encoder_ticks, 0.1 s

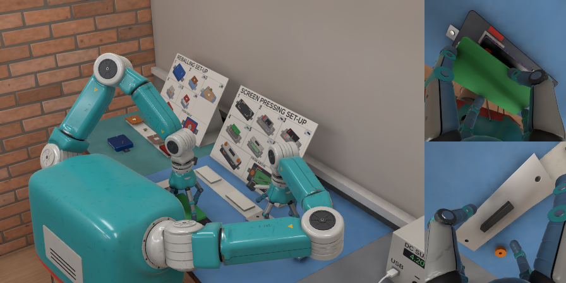R joints 82 70 -57 113 -80 98 -110, 436 -268 71, -1 0 -100, 99 -14 -1, 76, tips 0 -45 123, 96 0 108, 0 44 123, -93 0 111. L joints 153 25 -113 114 -34 47 61, 286 -17 79, -1 -1 -100, 94 -35 0, 54, tips 0 33 123, 76 0 122, 0 -34 123, -76 0 121. Torso joints 293. Base. Camera -498 -955 938, 62 63 -47, 71 -71 -3
2985,2846,1395,3328,1136,3167,793,76,0,-45,123,96,0,108,0,44,123,-93,0,111,3784,2334,764,3350,1656,2580,2741,54,0,33,123,76,0,122,0,-34,123,-76,0,121,293,0,0,2048

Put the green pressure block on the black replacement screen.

2970,2844,1390,3331,1121,3154,791,65,0,-37,123,96,0,109,0,36,123,-96,0,108,3778,2315,768,3328,1658,2582,2742,39,0,10,113,76,0,122,0,0,107,-76,0,121,293,0,0,2048
